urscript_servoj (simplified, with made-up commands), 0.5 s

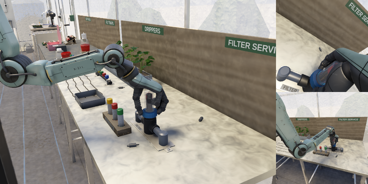R joints -18 7 95 7 -65 -12, 586 211 101, 1 0 -100, 87 49 0, 49, tips 20 21 149, 31 90 150, 7 89 149, -14 51 68. Torso joints 832. Base. Camera 810 -627 500, -29 89 -35, 96 29 -5
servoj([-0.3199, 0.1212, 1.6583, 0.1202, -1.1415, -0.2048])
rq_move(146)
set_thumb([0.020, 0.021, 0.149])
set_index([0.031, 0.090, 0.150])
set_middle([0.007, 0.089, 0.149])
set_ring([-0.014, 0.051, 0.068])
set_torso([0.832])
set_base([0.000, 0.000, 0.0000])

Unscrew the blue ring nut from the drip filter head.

servoj([-0.1896, 0.2463, 1.4922, 0.5213, -1.3479, -0.9572])
rq_move(179)
set_thumb([0.023, 0.060, 0.137])
set_index([0.029, 0.069, 0.145])
set_middle([0.007, 0.071, 0.143])
set_base([0.000, 0.000, 0.0002])
